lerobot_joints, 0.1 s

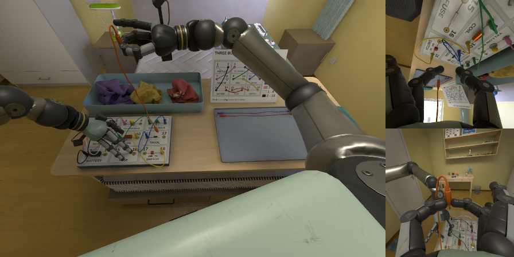R joints 63 40 -45 103 -37 27 164, 572 28 494, 7 100 0, 100 -7 0, 5, tips 0 -13 129, 23 82 143, 0 9 130, -23 82 143. L joints 102 53 -113 110 -46 13 -20, 531 145 176, 10 -50 -86, 98 18 0, 23, tips 0 21 145, 23 -101 130, 0 -19 147, -23 -103 129. Torso joints 768. Base. Head -19 54. Camera 125 -23 685, 55 -19 -81, -32 -95 0
{"right_j1.pos": 62.7, "right_j2.pos": 40.4, "right_j3.pos": -44.8, "right_j4.pos": 103.0, "right_j5.pos": -37.5, "right_j6.pos": 26.8, "right_j7.pos": 163.8, "right_grip.pos": 4, "right_thumb_x.pos": 0.0, "right_thumb_y.pos": -13.2, "right_thumb_z.pos": 128.8, "right_index_x.pos": 23.0, "right_index_y.pos": 82.0, "right_index_z.pos": 142.8, "right_middle_x.pos": 0.0, "right_middle_y.pos": 9.3, "right_middle_z.pos": 130.4, "right_ring_x.pos": -23.0, "right_ring_y.pos": 82.2, "right_ring_z.pos": 143.2, "left_j1.pos": 102.1, "left_j2.pos": 52.7, "left_j3.pos": -113.4, "left_j4.pos": 109.7, "left_j5.pos": -45.9, "left_j6.pos": 13.4, "left_j7.pos": -19.7, "left_grip.pos": 18, "left_thumb_x.pos": 0.0, "left_thumb_y.pos": 21.2, "left_thumb_z.pos": 145.2, "left_index_x.pos": 23.0, "left_index_y.pos": -101.4, "left_index_z.pos": 130.3, "left_middle_x.pos": 0.0, "left_middle_y.pos": -19.3, "left_middle_z.pos": 146.5, "left_ring_x.pos": -23.0, "left_ring_y.pos": -102.9, "left_ring_z.pos": 128.7, "t1.pos": 768.2, "forward.pos": 0.0, "left.pos": 0.0, "turn_left.pos": 0.0, "pan.pos": -18.5, "tilt.pos": 54.1}

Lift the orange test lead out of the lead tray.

{"right_j1.pos": 62.7, "right_j2.pos": 40.4, "right_j3.pos": -44.8, "right_j4.pos": 103.0, "right_j5.pos": -37.5, "right_j6.pos": 26.8, "right_j7.pos": 163.8, "right_grip.pos": 0, "right_thumb_x.pos": 0.0, "right_thumb_y.pos": -10.4, "right_thumb_z.pos": 127.4, "right_index_x.pos": 23.0, "right_index_y.pos": 83.0, "right_index_z.pos": 142.4, "right_middle_x.pos": 0.0, "right_middle_y.pos": 4.6, "right_middle_z.pos": 128.1, "right_ring_x.pos": -23.0, "right_ring_y.pos": 82.2, "right_ring_z.pos": 143.2, "left_j1.pos": 102.1, "left_j2.pos": 52.7, "left_j3.pos": -113.4, "left_j4.pos": 109.7, "left_j5.pos": -45.9, "left_j6.pos": 13.4, "left_j7.pos": -19.7, "left_grip.pos": 18, "left_thumb_x.pos": 0.0, "left_thumb_y.pos": 21.1, "left_thumb_z.pos": 145.3, "left_index_x.pos": 23.0, "left_index_y.pos": -102.7, "left_index_z.pos": 129.0, "left_middle_x.pos": 0.0, "left_middle_y.pos": -19.6, "left_middle_z.pos": 146.6, "left_ring_x.pos": -23.0, "left_ring_y.pos": -102.3, "left_ring_z.pos": 128.4, "t1.pos": 768.2, "forward.pos": 0.1, "left.pos": 0.0, "turn_left.pos": 0.0, "pan.pos": -18.4, "tilt.pos": 54.1}
